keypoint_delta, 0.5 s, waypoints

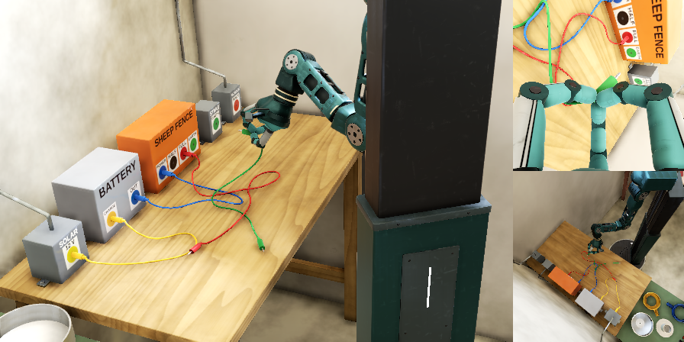R -63 799 1637, -55 71 44, 3 -51 86, 3, tips 0 -11 136, 6 3 133, -10 6 137. Base. Camera 983, -3 49 87, 100 6 0

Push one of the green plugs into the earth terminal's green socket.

R500500500500498505499502497t500504497i500500500m506497495 B500500331
